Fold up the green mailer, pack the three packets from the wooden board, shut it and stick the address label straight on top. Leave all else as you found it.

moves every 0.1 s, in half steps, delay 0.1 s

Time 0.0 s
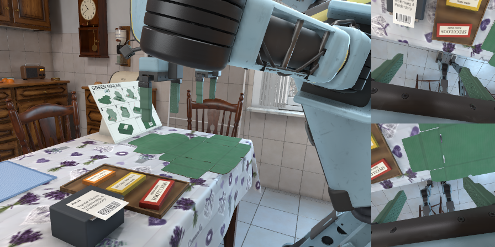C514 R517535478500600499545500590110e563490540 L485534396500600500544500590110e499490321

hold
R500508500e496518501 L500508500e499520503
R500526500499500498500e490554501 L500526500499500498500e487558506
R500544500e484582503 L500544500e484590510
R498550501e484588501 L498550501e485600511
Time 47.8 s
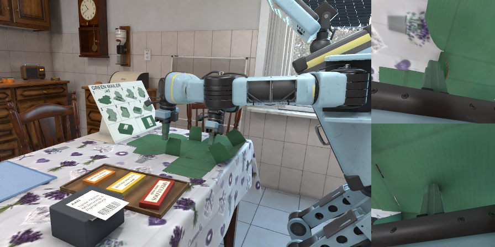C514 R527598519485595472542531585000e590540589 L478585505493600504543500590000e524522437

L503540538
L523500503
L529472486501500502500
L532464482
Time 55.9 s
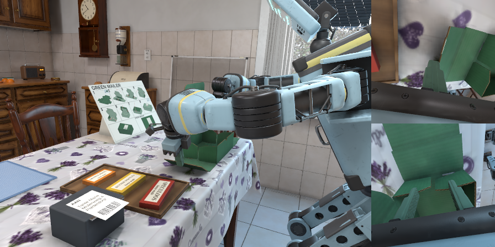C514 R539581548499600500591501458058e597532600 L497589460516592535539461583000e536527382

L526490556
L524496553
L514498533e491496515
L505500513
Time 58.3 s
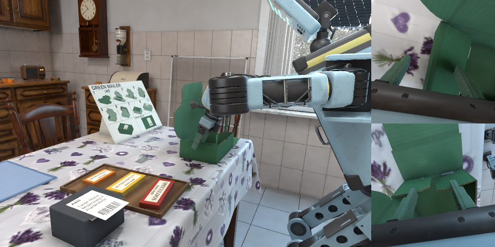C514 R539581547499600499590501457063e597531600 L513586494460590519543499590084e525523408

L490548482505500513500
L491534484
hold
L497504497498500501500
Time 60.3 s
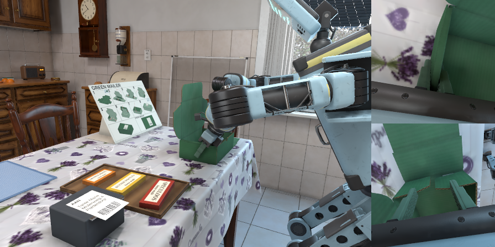C514 R539581548499600500590501457063e597531600 L513594493455586523543499590010e526529407

hold
L496508500499500498504
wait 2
L496514500
L496522500
L496530500
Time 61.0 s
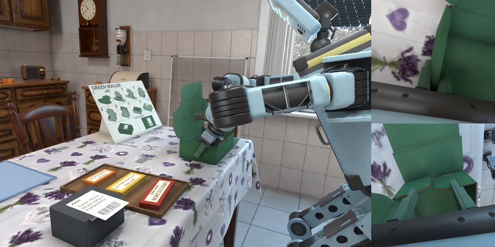C514 R539581548499600500590501457063e597531600 L513594493455586522543500590009e526529407

L495538498
L495538498
L495538498
L495540498
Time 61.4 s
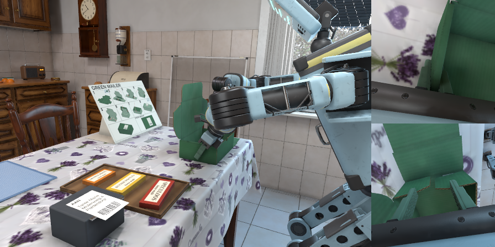C514 R539581548499600499590501457063e597531600 L513596493455587521544500590010e526530408

R504524500 L492542497
R504510500
R504490500 L492540497
R501470497
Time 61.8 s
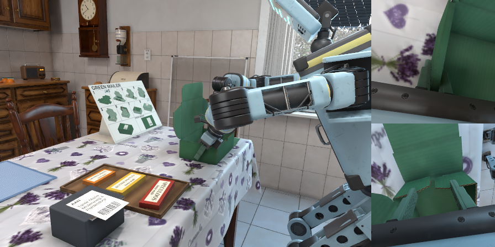C514 R540580548500600500590500457065e597531600 L513597493456587521544500590009e526530407

R496456500
R496472500
R496492500
hold
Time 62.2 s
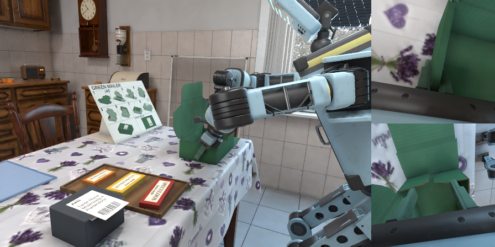C514 R540574547500600500591500457065e596528600 L513597493456587522544500590009e526530407

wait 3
R494504500
R490506502
hold
hold
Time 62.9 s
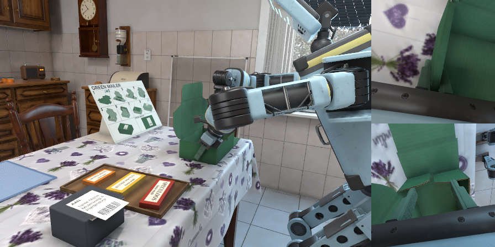C514 R539574548500600500591500458065e596528600 L513597493456587522544500590009e526530407

hold
R496502500500500500460 L492522497501498502540e500504500
R497502503500496500460 L495508498500498500540
R510500524500474500460 L498506505497500493540
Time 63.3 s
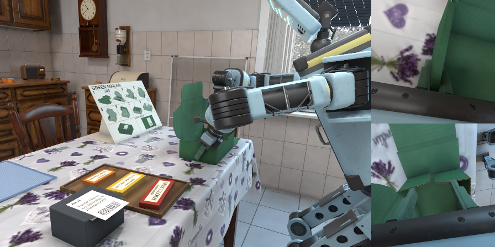C514 R539574548500600500591500458052e596528600 L513597492457588521543500590023e526529408

R524500548500450500460 L504506514493500483540
R532502560499440498469e546488542 L512506519489500479540
R534504560499438498500 L515502520488500477531
R532504556500438500500 L515500520489500474500
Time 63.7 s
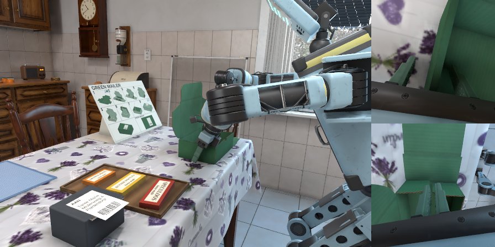C514 R544574558500600500600500493000e605526609 L514598495469594514543500590081e524528414

R530506557500438500500 L514500518489502474500
R528510558501438497500 L514502518487502475500
R528516558501438497500 L513504516488500477500
R525526555499436498500 L508512510494500485500
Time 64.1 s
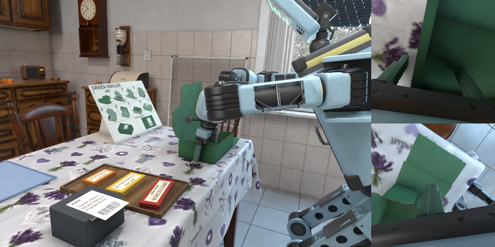C514 R550575569500600500594500534000e613526614 L517598499486599507544500590090e524527420

R519534551500436500500 L503520503
R511544541500438500500 L498516494
R505556533499440498500 L495512489
R500572526499448498500 L490512480
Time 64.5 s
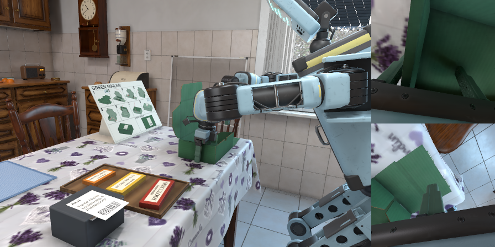C514 R554584581500600500564500577000e623529618 L518600500492600506544498590091e524529421

R501578519500460500500 L487512473
R499562509501476502500 L490512476
R499538503e499508498 L494512485
R499518498
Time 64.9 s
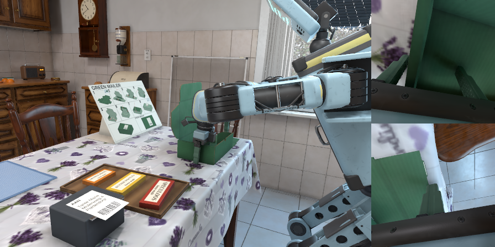C514 R554598584500600500543501590000e624533618 L516600497493600506544498590090e524528419

hold
R500510500
hold
R498508501
R498496501
R498484501
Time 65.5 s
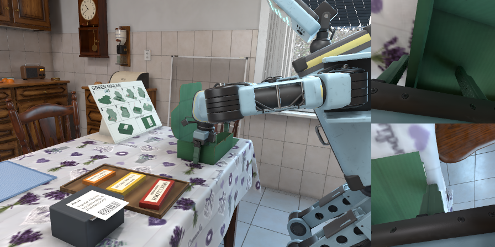C514 R554598584499600500543501590000e624533618 L516600497492600506544498590090e524528419

R503484507502504499500
R508494514
R505512513
R500524504
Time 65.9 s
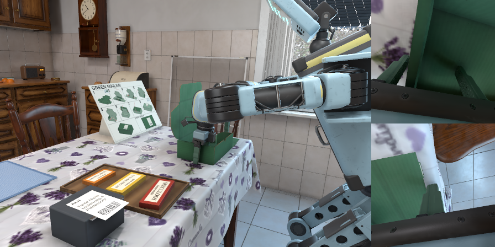C514 R555596586500600500544500590000e625532619 L516600497493600506544498590090e524528419

R498520501
hold
hold
R494504492
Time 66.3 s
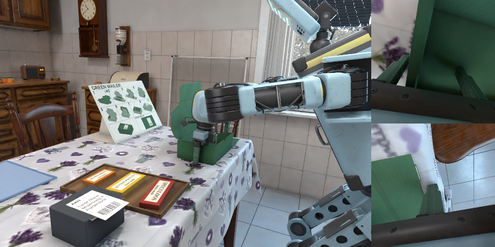C514 R555599587500600500544500590000e625533619 L516600497493600506544498590090e524528419

R491504484
R490504480
R490504482
R493500488
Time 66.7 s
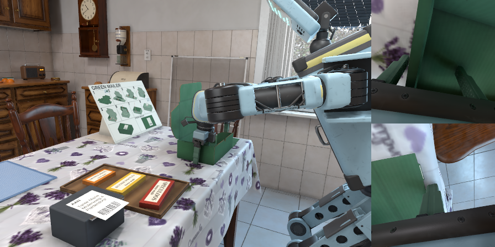C514 R554599584500600501544499590000e623533618 L516600497493600506544498590090e524528419

R496496491496502502500
R496482491485500506500
R495470489477500512500
R492468486469500515500
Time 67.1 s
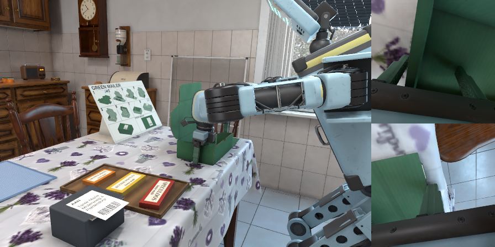C514 R554597583497600495545506589000e626533619 L516600496493600506544498590090e524528418

R490472482466498516500
R490474480464498517500
R487474475466500516500
R484476466475500513500
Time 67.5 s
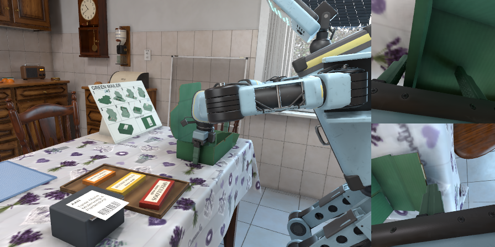C514 R552590581486595471543532585000e635533621 L516600496493600506544498590089e524528418

R477480455484500509500
R473488446
R474494448
R482498466e473498492
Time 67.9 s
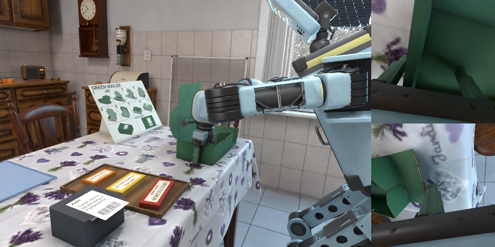C514 R549587574481591463541542581000e632534621 L516600496493600506544498590090e524528418

R492500486
hold
hold
hold
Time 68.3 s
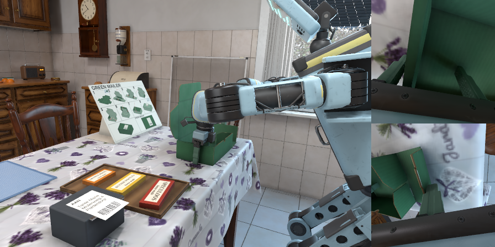C514 R547586570481591463541542581000e629534620 L516600496493600506544498590089e524528418

R492484486502500499540
R486466476506500498540
R481462469512502497540
R480468467517504499540
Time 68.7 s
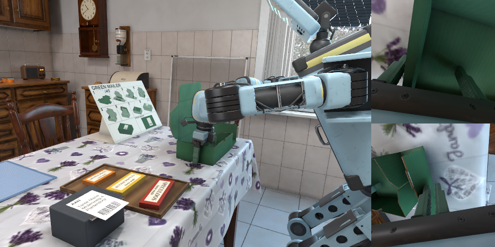C514 R545582566482592466542539582023e624531618 L516600496493600506544498590090e524528418

R478476464520504502540
R477484460521504504540
R475492456522504506500
R476496458523504508500
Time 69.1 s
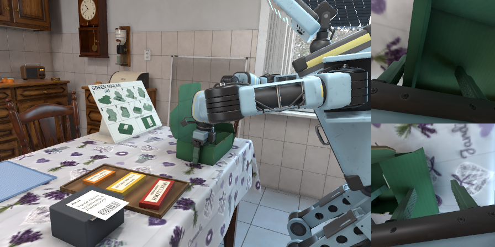C514 R541577558480596481544526586081e613529614 L516600496493600506544498590090e524528418

R476500458525502507500
R477504460524502505500
R477510460522502506500
R480518463521502509500
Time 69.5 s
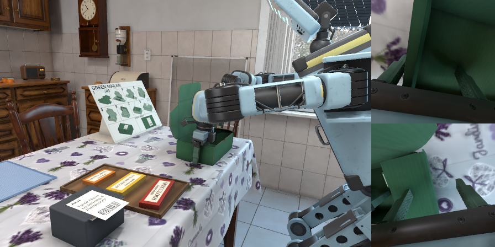C514 R536577549474597499545513588085e602527606 L516600496493600506544498590090e524528418

R487526475524502510500e462496466
R493530488526500511500
R498534501523500519500
R503540507516500522500
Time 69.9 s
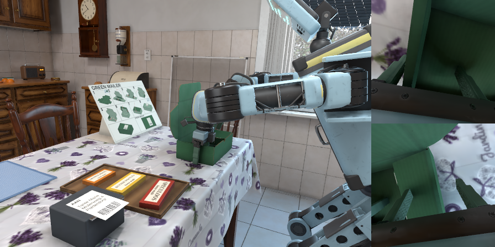C514 R533582544466592517545501589085e596528600 L516600496493600506544498590090e524528418

R508544514510500518500
R510544518506500508500
R505528513
R502512506
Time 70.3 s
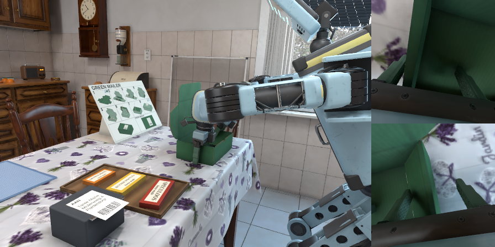C514 R535590547455587522545500589085e598532601 L516600496493600506544498590090e524528418

R501504502500498500500
hold
hold
R497508499502500499460
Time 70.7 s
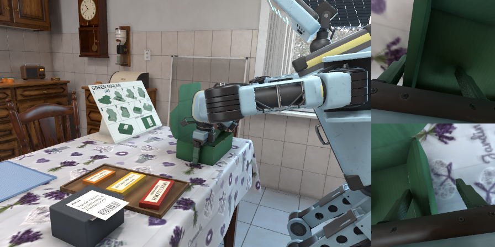C514 R535591547455586522545501589085e599533602 L516600496493600506544498590090e524528418

R496514495502502499460
R493518494501502497460
R494518496499500498460
R497512499500500500460
